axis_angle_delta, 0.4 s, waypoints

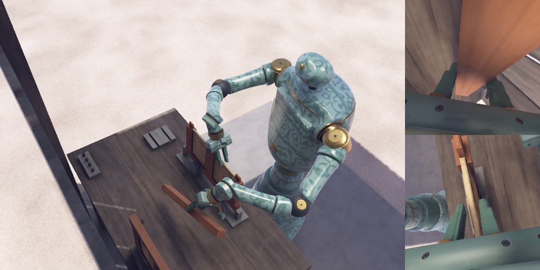R 466 67 1124, -12 48 -87, 97 24 0, 23. L 653 203 1032, 58 -21 -79, 80 -2 60, 45. Base. Camera 936 914 2388, -26 -61 -75, -94 35 4

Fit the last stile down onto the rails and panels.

right position: 1.1 -4.6 6.5; gripper: 5.0
left position: -0.6 -4.2 7.5; rotation: 0.63 -0.74 -0.24 15.5; gripper: 3.4
base: 0.0 0.0 0.0
